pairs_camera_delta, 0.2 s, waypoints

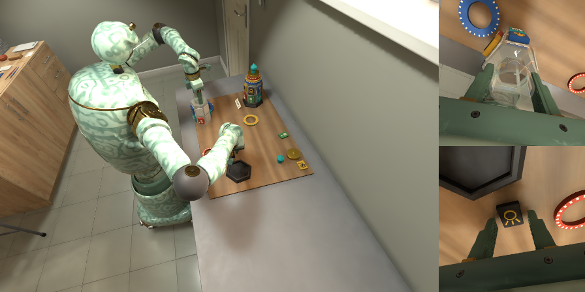R 54 28 939, 5 35 93, -99 17 -1, 45. L -105 -239 998, 10 62 78, 42 68 -60, 52. Base. Camera 787, -11 -62 -78

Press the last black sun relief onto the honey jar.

R: position x=+1 y=+2 z=+4 rotation rx=+0.0 ry=+0.1 rz=-0.1 | L: position x=+1 y=+4 z=+4 rotation rx=+0.4 ry=-0.2 rz=+0.0 grip=-10 | base forward=+0 left=+0 turn_left=+0.0
